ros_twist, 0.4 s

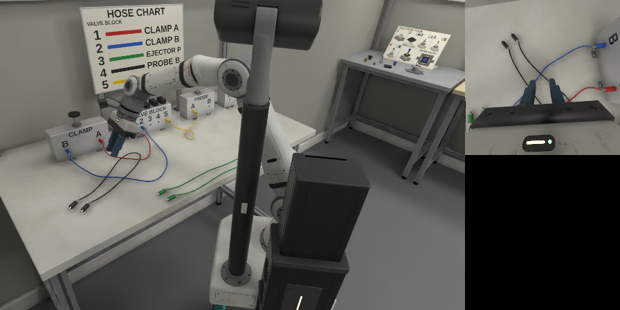R 196 597 955, -35 36 -87, 70 72 1, 28. Base. Camera -629 168 1513, 84 3 -54, 8 -99 7

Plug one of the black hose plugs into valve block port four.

twist: {linear: {x: -0.244, y: 0.089, z: -0.024}, angular: {x: 0.00, y: -0.01, z: 1.04}}
gripper: {position: 0.028}
cmd_vel: {linear: {x: 0.000, y: 0.000}, angular: {z: 0.000}}
